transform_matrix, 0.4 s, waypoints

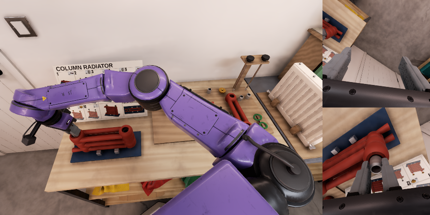R 550 92 173, 10 -10 -99, 73 68 0, 24. L 469 372 460, 0 0 -100, 0 100 0, 94. Base. Head -33 52. Camera 114 -41 695, 52 -34 -78, -54 -84 0
right matrix: -0.672 0.733 0.101 0.550 0.726 0.680 -0.105 0.092 -0.146 0.003 -0.989 0.173; gripper: 0.024
left matrix: -1.000 0.000 0.000 0.469 0.000 1.000 0.000 0.372 0.000 0.000 -1.000 0.460; gripper: 0.094
base: 0.000 0.000 0.000
head: -0.574 0.902

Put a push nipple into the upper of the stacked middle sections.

right matrix: -0.672 0.733 0.103 0.550 0.726 0.680 -0.104 0.092 -0.146 0.006 -0.989 0.160; gripper: 0.040
left matrix: -1.000 0.000 0.001 0.469 0.000 1.000 0.000 0.372 -0.001 0.000 -1.000 0.460
head: -0.572 0.901
